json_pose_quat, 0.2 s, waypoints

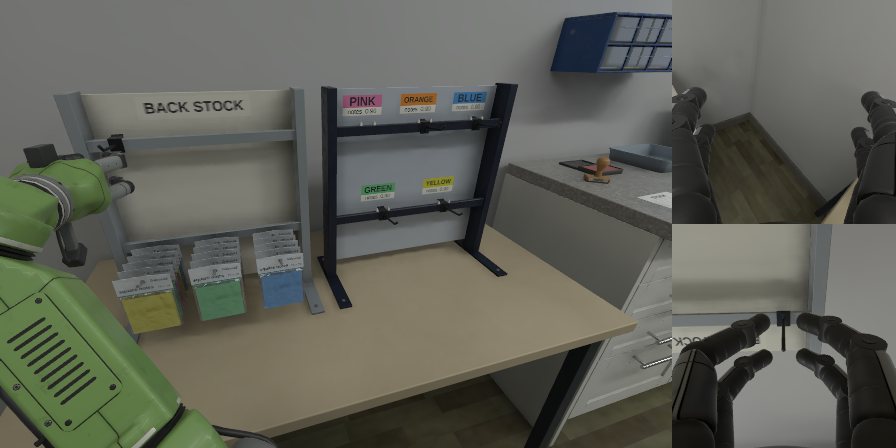R 608 306 358, 98 20 -9, -20 98 0, 22, tips 18 -19 147, 18 19 147, -18 19 147, -18 -19 146. L 325 587 371, 52 83 -20, 85 -48 21, 126, tips 18 74 147, 18 -74 147, -18 -74 147, -18 74 147. Base. Head -5 27. Camera 123 -5 506, 89 -8 -46, -9 -100 0
{"right": {"position": [0.608, 0.306, 0.358], "rotation": [0.672, -0.075, 0.734, 0.068], "gripper": 0.022, "thumb": [0.018, -0.019, 0.147], "index": [0.018, 0.019, 0.147], "middle": [-0.018, 0.019, 0.147], "ring": [-0.018, -0.019, 0.146]}, "left": {"position": [0.325, 0.587, 0.371], "rotation": [0.246, -0.634, -0.446, -0.581], "gripper": 0.126, "thumb": [0.018, 0.074, 0.147], "index": [0.018, -0.074, 0.147], "middle": [-0.018, -0.074, 0.147], "ring": [-0.018, 0.074, 0.147]}, "base": [0.000, 0.000, 0.000], "head": [-0.087, 0.472]}

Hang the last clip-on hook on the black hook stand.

{"right": {"position": [0.614, 0.307, 0.357], "gripper": 0.021, "ring": [-0.018, -0.019, 0.147]}, "head": [-0.088, 0.474]}
